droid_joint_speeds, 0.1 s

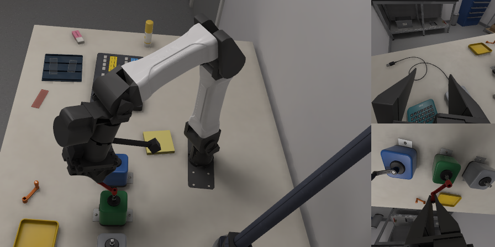R joints 36 1 104 59 94 8, 310 -126 895, 26 11 -96, -45 89 -2, 9. L joints -51 -47 166 29 34 120, 289 327 897, 84 -28 -47, -37 -92 -12, 75. Camera 241 467 1718, -11 -69 -72, -99 0 15

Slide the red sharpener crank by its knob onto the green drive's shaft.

[0.00, 0.04, 0.00, -0.01, -0.05, -0.01, 1.00, 0.00, 0.00, 0.00, 0.00, 0.00, 0.00, 0.00]
